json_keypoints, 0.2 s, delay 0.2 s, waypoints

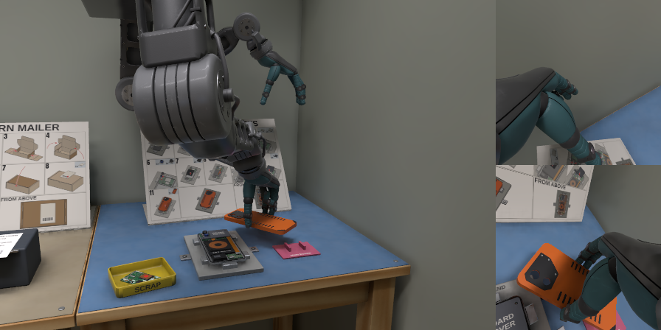R 272 41 59, -1 1 -100, 77 64 0, 74, tips 15 3 125, 23 91 125, 6 92 125, -10 42 56. L 402 220 329, 0 0 -100, -100 0 0, 96, tips 15 12 123, 21 -106 124, 4 -106 125, -13 -107 122. Base. Camera -23 -805 368, 30 93 -20, 95 -30 1
{"right": {"points": [272.8, 39.8, 179.3, 235.7, 10.9, 59.3, 308.3, 70.7, 59.3], "thumb": [14.8, 2.6, 124.8], "index": [23.3, 91.4, 125.5], "middle": [6.0, 91.8, 125.1], "ring": [-10.1, 42.4, 56.1]}, "left": {"points": [401.9, 220.5, 448.6, 343.8, 220.4, 328.7, 459.8, 220.4, 328.6], "thumb": [15.0, 12.0, 123.1], "index": [21.1, -105.7, 124.2], "middle": [4.0, -106.2, 125.3], "ring": [-12.6, -106.9, 121.5]}, "base": [0.0, 0.0, 0.000]}

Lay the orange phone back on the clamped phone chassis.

{"right": {"points": [224.7, 16.3, 179.1, 187.2, 1.8, 59.3, 260.6, 31.6, 58.9], "thumb": [16.1, 18.8, 124.8], "index": [22.7, 81.6, 125.8], "middle": [6.0, 84.2, 124.8], "ring": [-10.0, 41.7, 56.4]}, "left": {"points": [401.9, 220.0, 448.2, 343.9, 220.0, 328.2, 459.9, 220.0, 328.2]}, "base": [-0.3, -0.2, 0.000]}
